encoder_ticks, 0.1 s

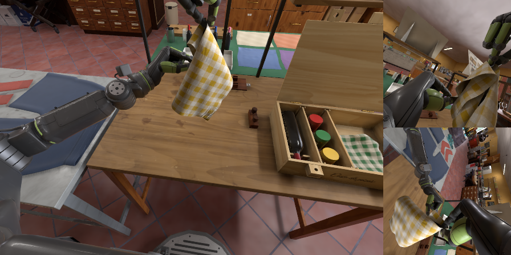R joints 126 14 -87 84 97 -71 -8, 494 46 408, 46 -24 -85, 30 95 -10, 0, tips 14 31 123, 18 43 123, 6 45 62, -10 43 56, -22 42 51. L joints 54 51 -58 109 138 5 -8, 548 70 282, 22 -96 -14, -86 -13 -49, 0, tips 14 -40 125, 16 -52 126, 6 -45 63, -10 -42 56, -22 -42 51. Torso joints 369. Base. Head 8 50. Camera 99 13 533, 63 9 -77, 14 -99 0
3482,2212,1055,3003,3153,1235,1952,0,14,31,123,18,43,123,6,45,62,-10,43,56,-22,42,51,2662,2631,1383,3284,3617,2105,1960,0,14,-40,125,16,-52,126,6,-45,63,-10,-42,56,-22,-42,51,369,0,0,2048,2140,2617

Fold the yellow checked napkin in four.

3472,2220,1058,2992,3172,1226,1973,0,17,48,118,22,28,115,6,45,62,-10,43,56,-21,41,51,2848,2691,1196,3301,3710,2136,1970,0,17,-59,118,20,-33,118,7,-45,63,-11,-43,56,-21,-41,52,369,0,0,2048,2141,2617
